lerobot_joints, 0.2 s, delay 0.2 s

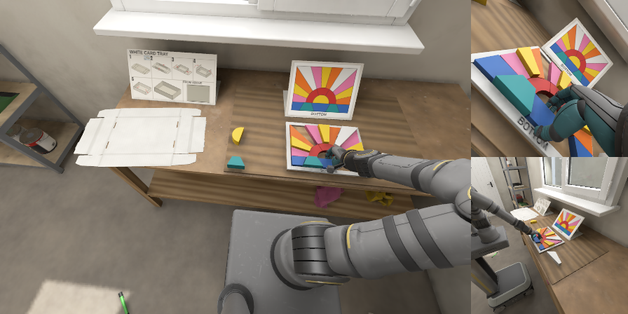R joints 88 33 54 133 18 -2 -64, 401 -156 39, 0 0 -100, 100 2 0, 35, tips 12 15 105, 18 62 105, 4 62 105. Torso joints 475. Base. Camera 6 165 691, 51 5 -86, 10 -100 0
{"j1.pos": 88.1, "j2.pos": 33.3, "j3.pos": 54.2, "j4.pos": 133.2, "j5.pos": 17.9, "j6.pos": -1.6, "j7.pos": -64.3, "grip.pos": 43, "thumb_x.pos": 12.3, "thumb_y.pos": 14.9, "thumb_z.pos": 104.5, "index_x.pos": 17.7, "index_y.pos": 61.8, "index_z.pos": 105.4, "middle_x.pos": 3.7, "middle_y.pos": 62.3, "middle_z.pos": 105.2, "t1.pos": 475.2, "forward.pos": 0.0, "left.pos": 0.0, "turn_left.pos": 0.0}

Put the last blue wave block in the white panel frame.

{"j1.pos": 88.3, "j2.pos": 33.6, "j3.pos": 54.2, "j4.pos": 133.2, "j5.pos": 17.8, "j6.pos": -1.8, "j7.pos": -64.5, "grip.pos": 46, "thumb_x.pos": 12.2, "thumb_y.pos": 12.8, "thumb_z.pos": 104.5, "index_x.pos": 17.7, "index_y.pos": 62.8, "index_z.pos": 105.4, "middle_x.pos": 3.7, "middle_y.pos": 63.3, "middle_z.pos": 105.2, "t1.pos": 475.1, "forward.pos": 0.0, "left.pos": 0.0, "turn_left.pos": 0.0}
